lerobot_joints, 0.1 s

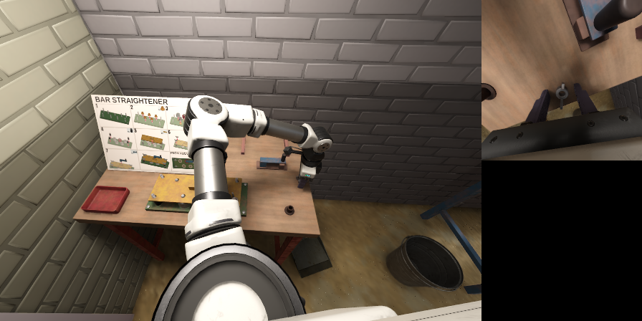R joints -9 100 111 103 84 68 -157, 630 -311 15, 0 -1 -100, 92 -40 0, 47. Torso joints 640. Base. Camera 247 -10 628, 64 -9 -76, -13 -99 0
{"j1.pos": -9.4, "j2.pos": 99.9, "j3.pos": 110.6, "j4.pos": 102.6, "j5.pos": 84.1, "j6.pos": 67.6, "j7.pos": -156.6, "grip.pos": 43, "t1.pos": 640.4, "forward.pos": 0.0, "left.pos": 0.0, "turn_left.pos": 0.0}

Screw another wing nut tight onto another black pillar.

{"j1.pos": -9.4, "j2.pos": 99.9, "j3.pos": 110.6, "j4.pos": 102.6, "j5.pos": 84.1, "j6.pos": 67.6, "j7.pos": -156.6, "grip.pos": 6, "t1.pos": 640.4, "forward.pos": 0.1, "left.pos": 0.1, "turn_left.pos": 0.0}
